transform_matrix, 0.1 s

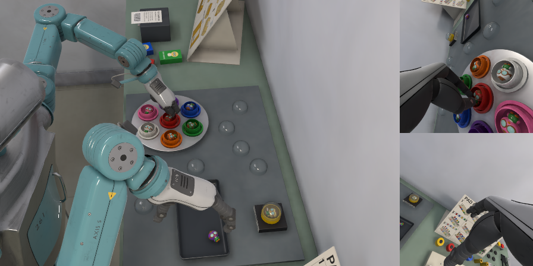R 541 -171 1231, 0 0 -100, 100 0 0, 96, tips 15 -12 123, 21 106 124, 4 106 125. L 425 387 907, 20 22 -96, -74 68 0, 0, tips 15 -37 123, 16 -54 125, 6 -44 71. Base. Camera 581 -563 1896, -5 66 -75, 100 6 0
right matrix: 0.000 1.000 0.001 0.541 1.000 0.000 0.003 -0.171 0.003 0.001 -1.000 1.231; gripper: 0.096; thumb: 0.015 -0.012 0.123; index: 0.021 0.106 0.124; middle: 0.004 0.106 0.125
left matrix: -0.648 -0.735 0.198 0.425 -0.703 0.678 0.215 0.387 -0.293 0.000 -0.956 0.907; gripper: 0.000; thumb: 0.015 -0.037 0.123; index: 0.016 -0.054 0.125; middle: 0.006 -0.044 0.071
base: 0.000 0.000 0.000

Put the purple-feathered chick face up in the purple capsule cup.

left matrix: -0.625 -0.756 0.192 0.428 -0.725 0.654 0.217 0.380 -0.290 -0.003 -0.957 0.915; gripper: 0.005; thumb: 0.015 -0.031 0.124; index: 0.015 -0.062 0.126; middle: 0.006 -0.043 0.073
